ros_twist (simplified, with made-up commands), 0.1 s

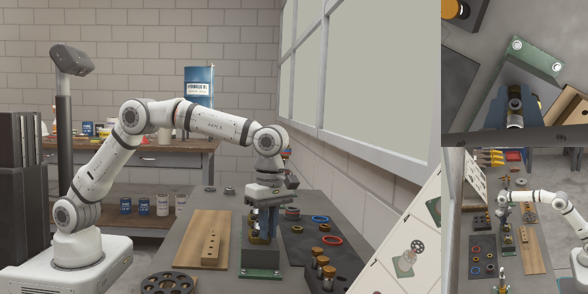R 666 -163 91, 1 0 -100, -77 -63 -1, 15. Base. Camera 679 -957 397, -16 98 -13, 99 17 2

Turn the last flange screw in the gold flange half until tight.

twist: {linear: {x: 0.002, y: 0.003, z: 0.004}, angular: {x: 0.00, y: 0.00, z: 0.60}}
gripper: {position: 0.030}
cmd_vel: {linear: {x: 0.000, y: 0.000}, angular: {z: 0.00}}
